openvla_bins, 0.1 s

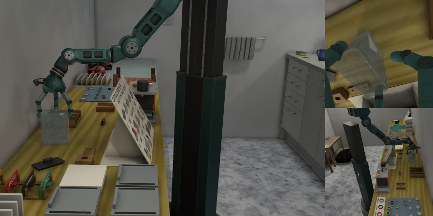R -456 17 1699, -3 96 27, 77 -15 62, 98, tips 0 -70 152, 28 16 150, -60 35 152. Base. Camera 620, 3 -96 -27

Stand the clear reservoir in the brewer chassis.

129 120 128 128 128 128 144 128 128 128 128 128 128 128 128 128 128 128 128
